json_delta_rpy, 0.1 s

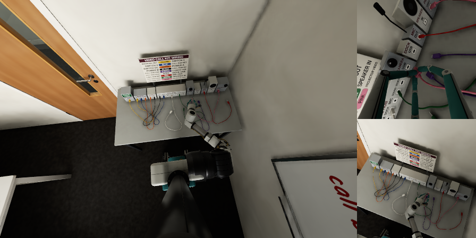R 654 -237 77, 81 -24 -53, -51 15 -85, 9, tips 0 -4 195, 14 3 198, -14 2 198. Base. Camera 31 -14 1202, 36 -4 -93, -13 -99 0

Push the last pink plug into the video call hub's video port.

{"arm": {"position": {"x": 7.7, "y": 15.7, "z": -2.2}, "rotation": {"roll": -0.2, "pitch": -0.1, "yaw": 3.4}, "grip": 0.10, "index": {"index_x": 1.1, "index_y": 0.6, "index_z": 1.1}}}
